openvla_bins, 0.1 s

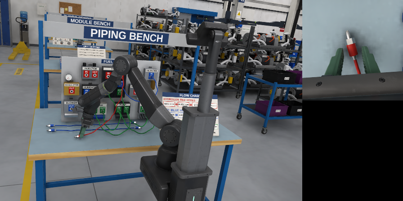R -436 212 1641, -36 91 20, -29 -31 90, 33. Base. Camera 753, 11 -95 -30

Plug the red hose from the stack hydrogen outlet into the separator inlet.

128 129 128 128 128 128 77 128 128 128
